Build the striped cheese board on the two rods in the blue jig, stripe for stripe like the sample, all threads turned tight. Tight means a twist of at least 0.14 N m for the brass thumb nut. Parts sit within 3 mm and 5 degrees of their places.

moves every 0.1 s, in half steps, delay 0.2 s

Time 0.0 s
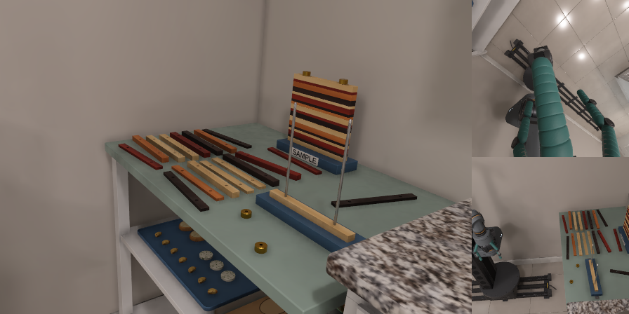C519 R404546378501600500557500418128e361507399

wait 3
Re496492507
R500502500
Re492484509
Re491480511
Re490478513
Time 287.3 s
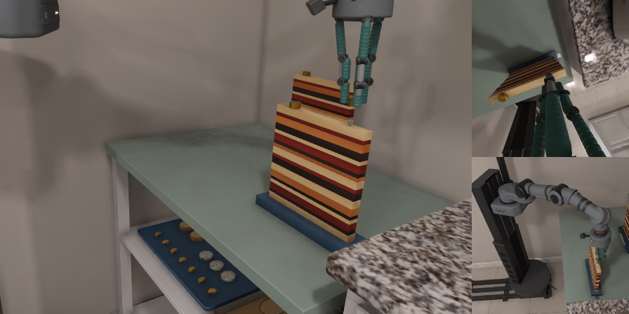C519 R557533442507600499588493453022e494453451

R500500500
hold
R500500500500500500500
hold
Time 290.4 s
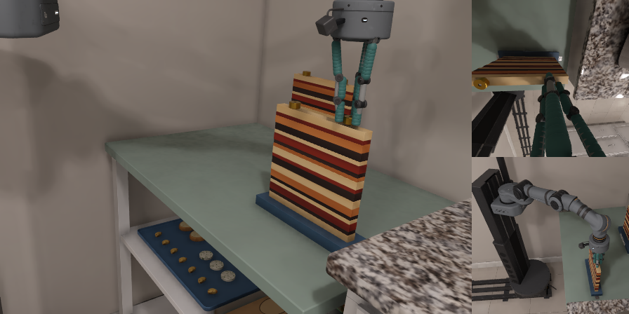C519 R556541440504600499598496481022e495460448

R499500502506600499500
R502500501506602499500
R502500501506602499500e500522504
R502500501504602498500
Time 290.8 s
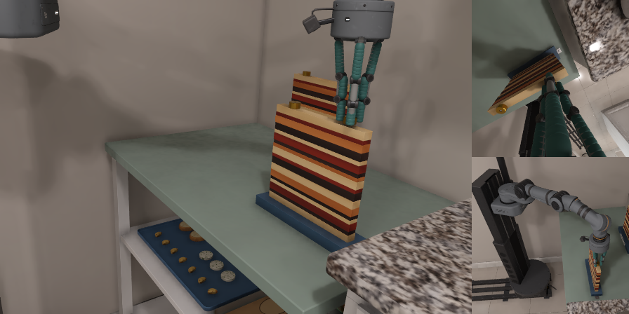C519 R556541440503600499567497426022e495462450

R502500501504602498500
R502500501504600498500
R502500501504600498500
R502500501504602498500
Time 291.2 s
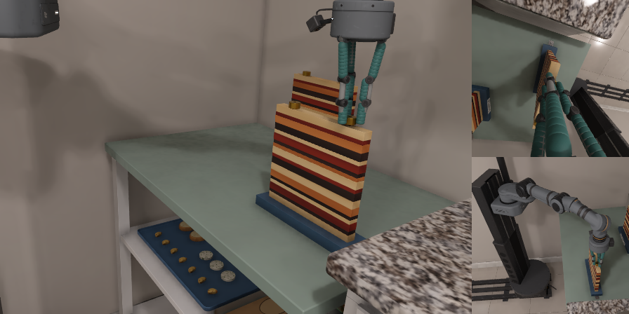C519 R556541440503600499495500400022e495466451

R502500501504602498500
R502500501504580498500
R502500501503552499500
R502500501503538499500
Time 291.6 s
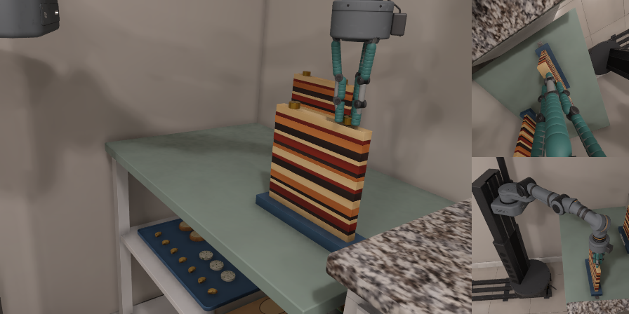C519 R556541440504600499427502432022e495469452

R500500500503534499500
R499500502501534498500
R499500502501534498500
R501500503503554499500
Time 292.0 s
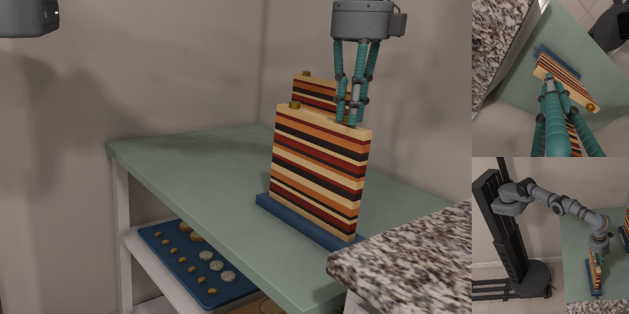C519 R556541440504600500408504460022e495470452

R502500501503582499500
R502500501506596499500
R501500503506600499500
R501500503504580498500
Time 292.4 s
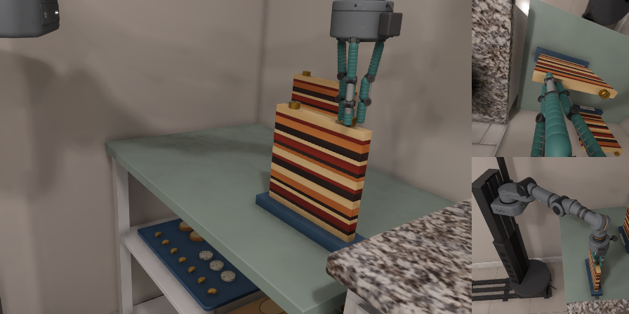C519 R556541440504600499400504503022e495471452

R501500503503552499500
R501500503503538499500
R501500503503534499500
R501500503503534499500
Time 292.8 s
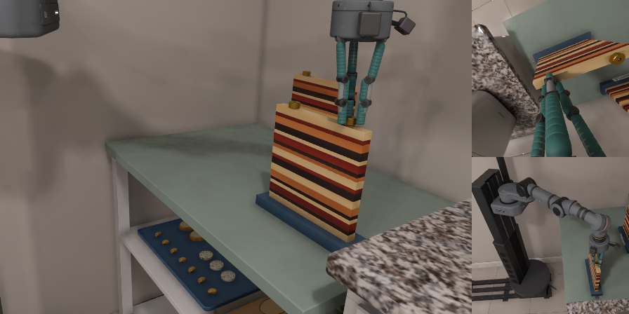C519 R556541440504600499419504558022e495473452

R501500503501534498500
R501500503503554499500e499470506
R501502503504580498500
R501502503504566498500
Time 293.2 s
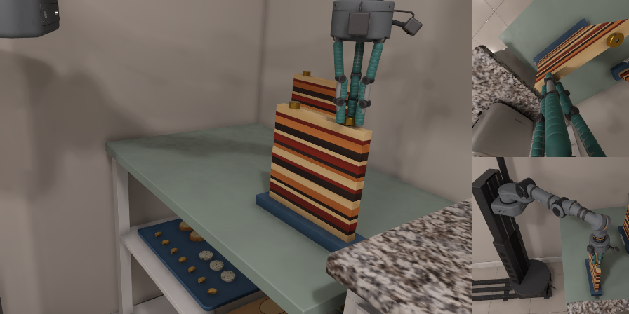C519 R556541440504600498437504578022e495473452

R501500503503528499500
hold
hold
R499502502500500500510
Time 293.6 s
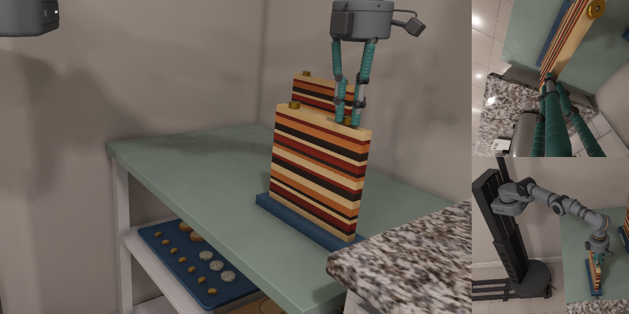C519 R556541440504600499475502597022e495470452

R499502502500500500508
hold
hold
R501500498500498500500
